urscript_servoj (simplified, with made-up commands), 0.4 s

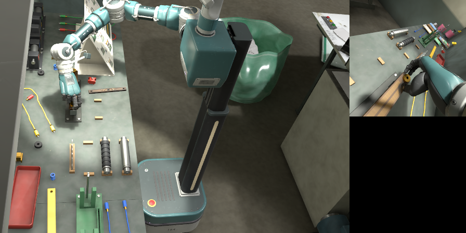R joints 80 29 -97 75 -59 62 106, 544 -8 93, 0 0 -100, -30 95 0, 31, tips 14 24 124, 23 71 125, 6 71 125, -10 42 58, -22 40 52. Torso joints 743. Base. Camera 573 1260 1389, -25 -65 -72, -97 18 18
servoj([1.3945, 0.5089, -1.6924, 1.3090, -1.0345, 1.0771, 1.8485])
rq_move(171)
set_thumb([0.014, 0.024, 0.124])
set_index([0.023, 0.071, 0.125])
set_middle([0.006, 0.071, 0.125])
set_ring([-0.010, 0.042, 0.058])
set_little([-0.022, 0.040, 0.052])
set_torso([0.743])
set_base([0.000, 0.000, 0.0000])

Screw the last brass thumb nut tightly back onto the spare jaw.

servoj([1.4014, 0.1849, -1.6980, 0.8562, -1.0464, 1.6918, 1.0008])
rq_move(168)
set_thumb([0.014, 0.023, 0.124])
set_index([0.024, 0.071, 0.125])
set_middle([0.007, 0.071, 0.125])
set_ring([-0.010, 0.040, 0.066])
set_little([-0.021, 0.039, 0.059])
